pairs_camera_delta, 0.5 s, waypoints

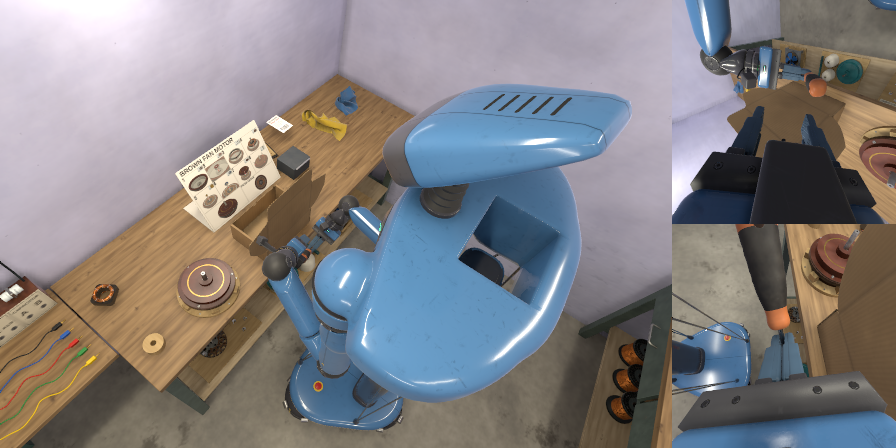R -95 94 1391, -63 71 30, -75 -66 -1, 5. L -119 71 1188, 17 -18 97, -65 72 25, 55. Base. Camera 1380, 11 -55 -83

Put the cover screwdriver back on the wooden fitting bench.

R: position x=+0 y=+0 z=-1 rotation rx=+0.0 ry=-0.1 rz=+0.1 grip=-5 | L: position x=+1 y=+0 z=-1 | base forward=+7 left=-25 turn_left=+0.0
